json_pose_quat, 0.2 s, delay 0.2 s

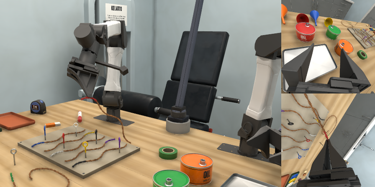R 371 -133 1002, 63 23 -74, 48 63 61, 3. L 296 380 920, 77 -57 -30, -55 -82 15, 75. Camera 1006 501 1208, -80 -55 -22, -57 82 1
{"right": {"position": [0.371, -0.133, 1.002], "rotation": [0.267, 0.356, 0.861, 0.244], "gripper": 0.003}, "left": {"position": [0.296, 0.380, 0.920], "rotation": [0.230, 0.784, -0.190, 0.545], "gripper": 0.075}}

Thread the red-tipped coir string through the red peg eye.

{"right": {"position": [0.375, -0.139, 0.968], "rotation": [0.293, 0.401, 0.852, 0.164], "gripper": 0.000}}
